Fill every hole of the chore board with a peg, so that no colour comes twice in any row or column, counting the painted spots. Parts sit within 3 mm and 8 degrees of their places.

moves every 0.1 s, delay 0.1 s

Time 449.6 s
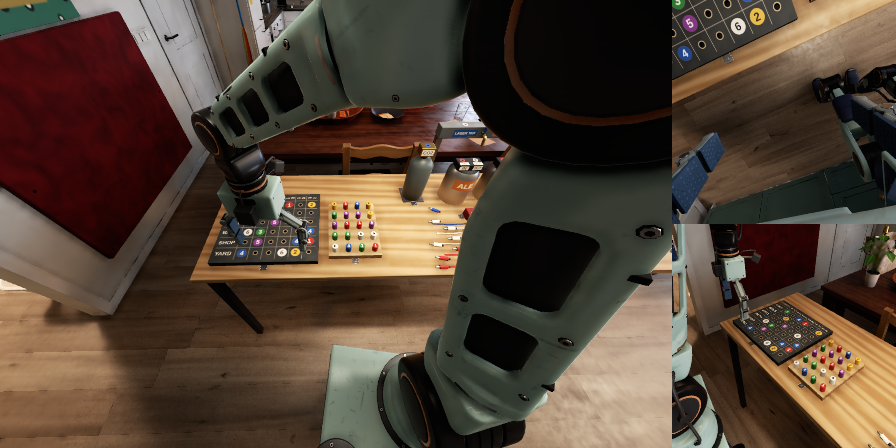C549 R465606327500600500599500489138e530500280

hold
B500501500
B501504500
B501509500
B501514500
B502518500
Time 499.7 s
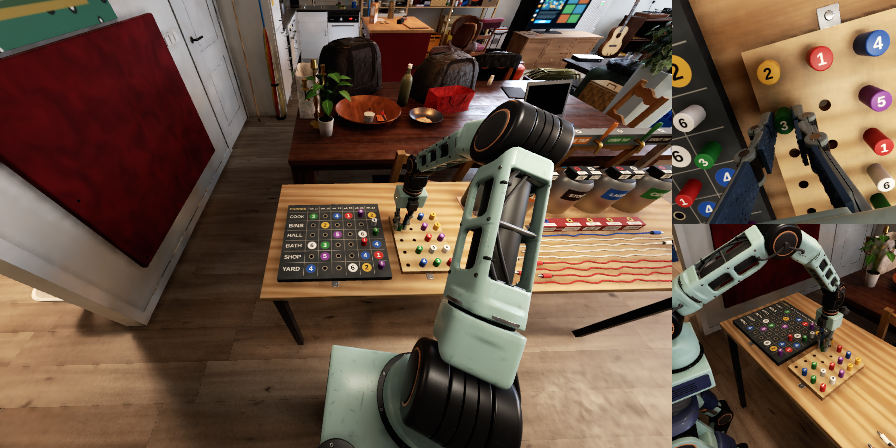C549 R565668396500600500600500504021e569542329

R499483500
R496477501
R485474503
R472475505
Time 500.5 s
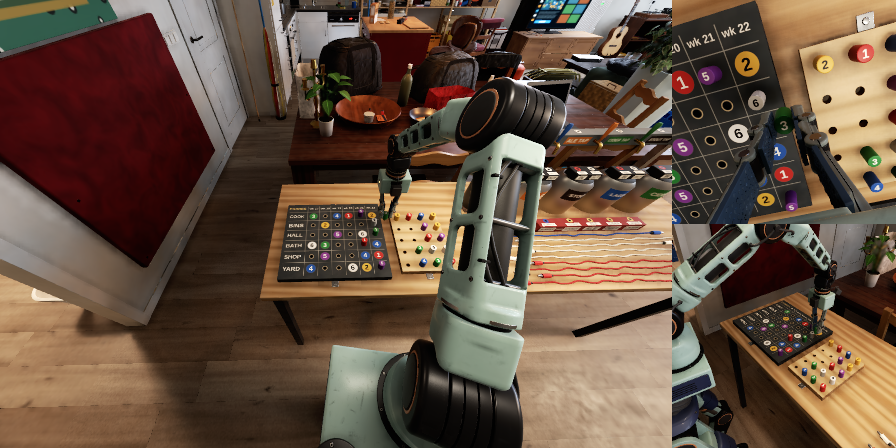C549 R543654400500600500600500504021e557535329

R459509507
R468514506
R479517504e492513509
R487518502e497512508
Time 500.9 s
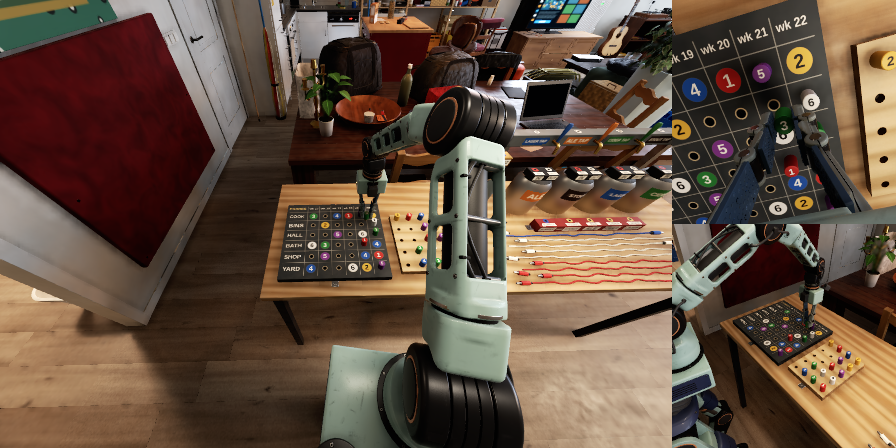C549 R529659402500600500600500504021e549539333

R495514501
R499509500
hold
hold
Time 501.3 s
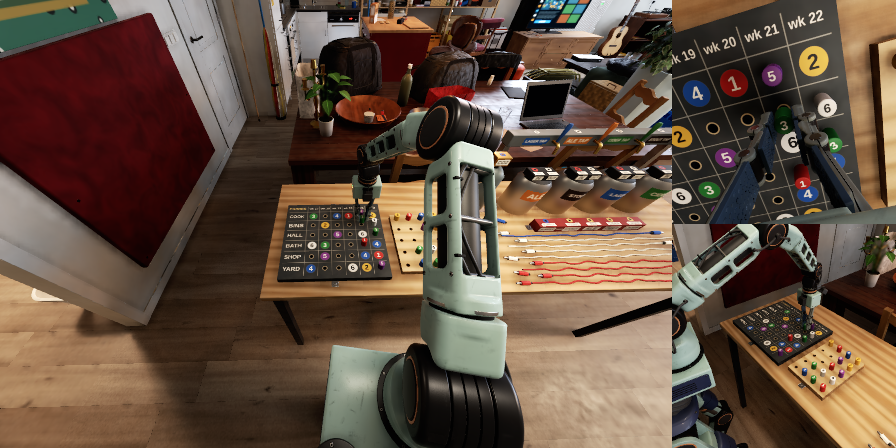C549 R527663402500600500600500504021e549542335

hold
R500500500
hold
R500502500
R500505500
R500508500
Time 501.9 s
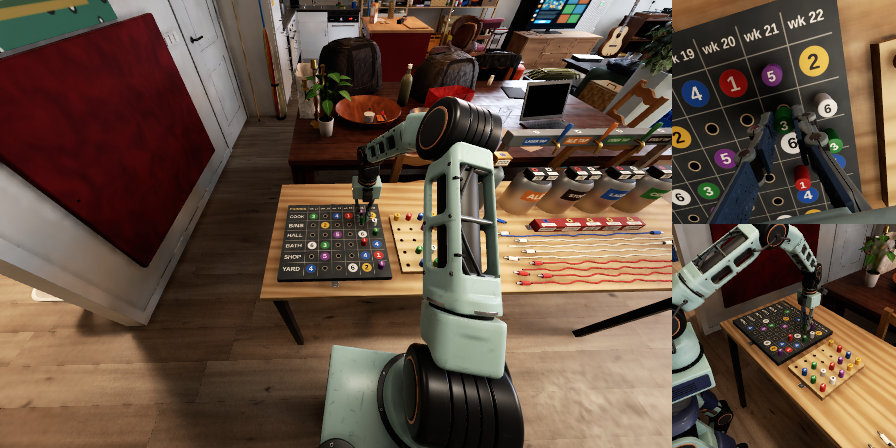C549 R527664402500600500600500504021e549542335

R500510500
R500509500
R500507500
hold
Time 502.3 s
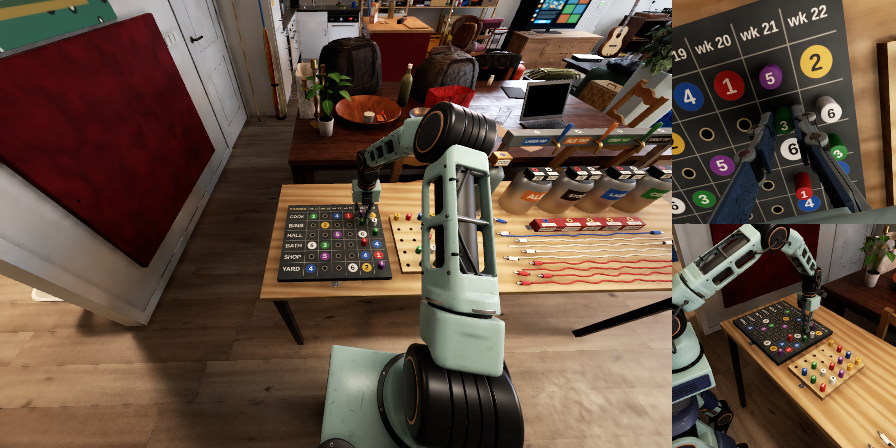C549 R527668402500600500600500504021e549545336

R500502500
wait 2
R500501500500500500515
hold
R500500500
